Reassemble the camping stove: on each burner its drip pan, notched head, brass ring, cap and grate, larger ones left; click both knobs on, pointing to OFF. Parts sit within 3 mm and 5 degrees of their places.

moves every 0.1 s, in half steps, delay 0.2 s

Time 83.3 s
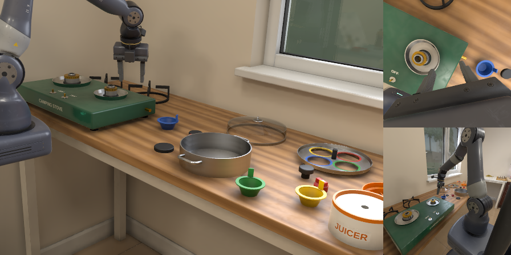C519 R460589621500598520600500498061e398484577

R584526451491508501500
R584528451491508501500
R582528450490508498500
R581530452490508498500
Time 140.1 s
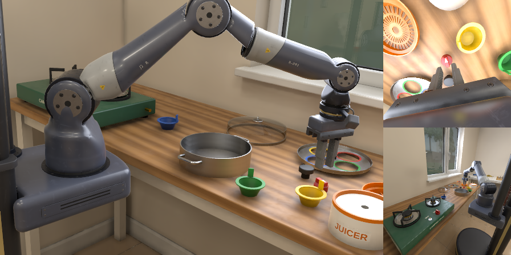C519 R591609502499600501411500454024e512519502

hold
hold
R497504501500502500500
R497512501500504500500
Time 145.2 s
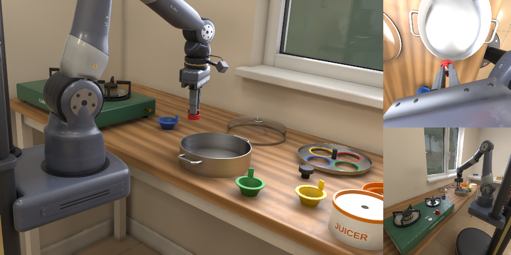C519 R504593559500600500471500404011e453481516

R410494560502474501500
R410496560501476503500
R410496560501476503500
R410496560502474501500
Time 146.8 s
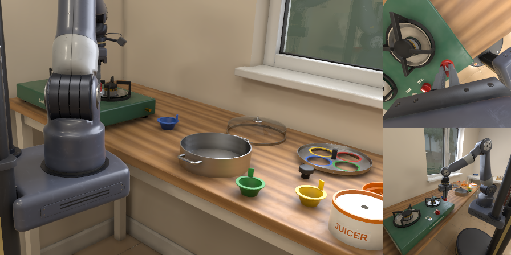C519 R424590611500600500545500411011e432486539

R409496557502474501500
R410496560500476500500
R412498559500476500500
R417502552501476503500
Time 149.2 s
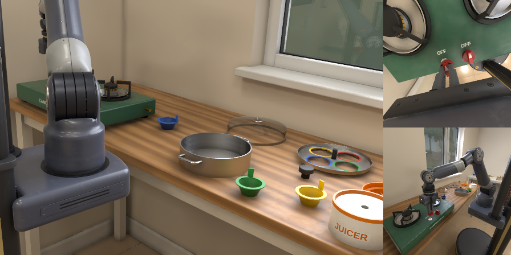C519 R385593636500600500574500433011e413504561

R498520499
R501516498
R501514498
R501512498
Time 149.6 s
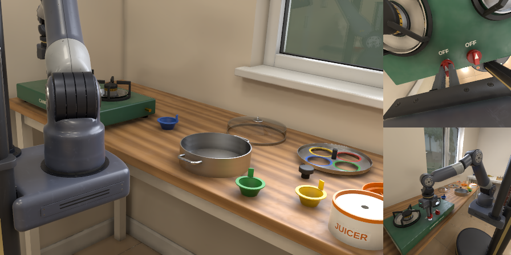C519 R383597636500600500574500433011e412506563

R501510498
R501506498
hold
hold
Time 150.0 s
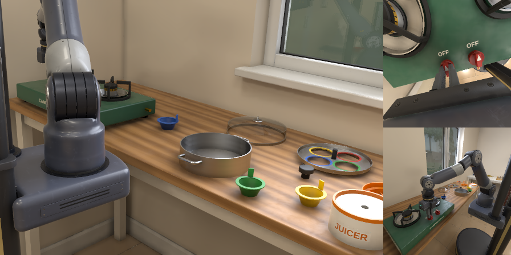C519 R384600636500600500574500433011e412507563

R501506498
R501516498
R501520498
R501530498
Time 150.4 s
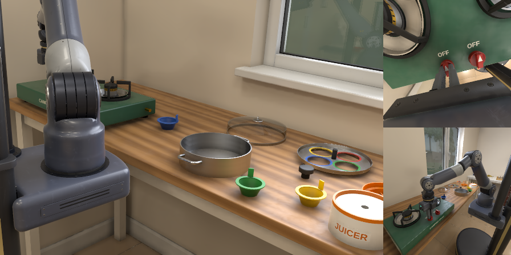C519 R384601636500600500574500433011e412507564

R501536498
R501540498
R501542498
R501540498
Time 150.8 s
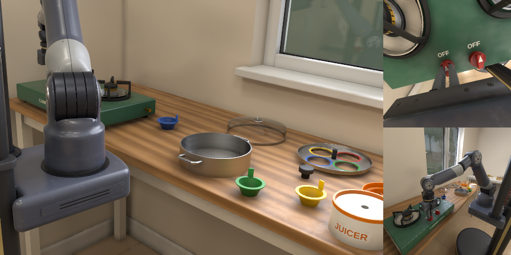C519 R384601636500600501574501433011e412508564

R501528498
R501516498
R501506498
R501498498
R501496498
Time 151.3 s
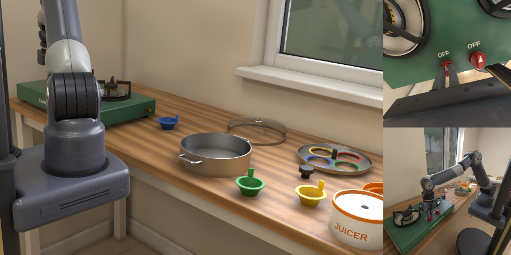C519 R384601636500600501574501433011e412508564

hold
hold
R501496498500500500513
hold
hold
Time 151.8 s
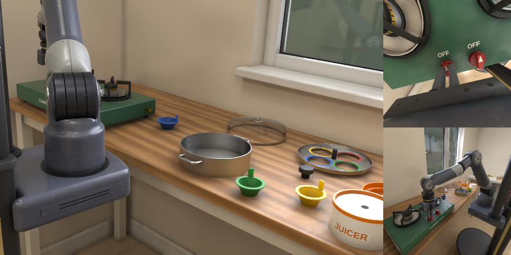C519 R384601636500600500574500433011e412507564

hold
R501494498
R501482498
R502462496500500500540
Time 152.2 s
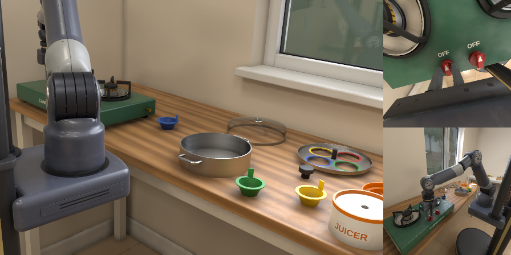C519 R384601636500600500574500433024e412507564

R500440496500500500540
R498422495500500500540
R497414492500500500540
R494418489500500500540
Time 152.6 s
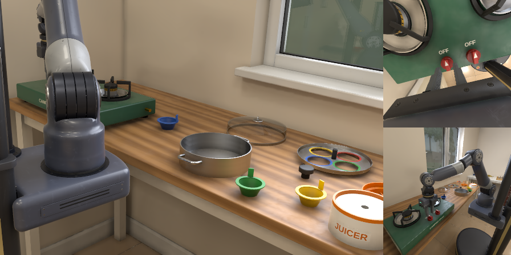C519 R383591636500600500574500433040e413503560

R490432487500500500540
R488454486500500500540
R491480485500500500539
R494496489
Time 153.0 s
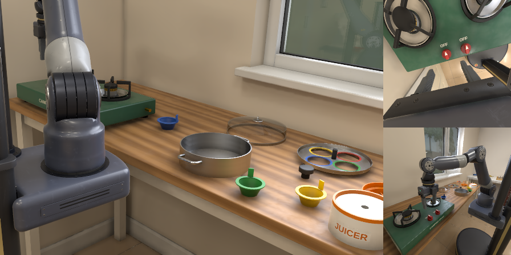C519 R381574634500600501574501433076e413500556

hold
hold
hold
hold
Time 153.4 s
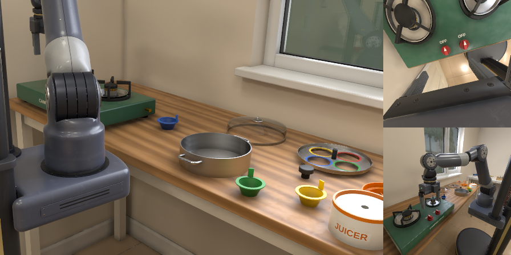C519 R380573632500600501574500433110e413499555

hold
hold
hold
hold
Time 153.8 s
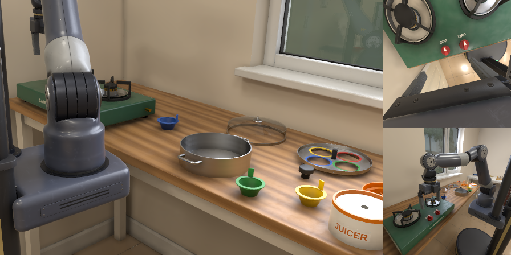C519 R380573632500600501574500433110e413499555

hold
hold
hold
hold
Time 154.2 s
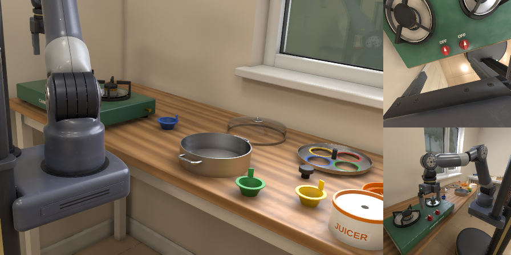C519 R380573632500600501574500433110e413499555

done
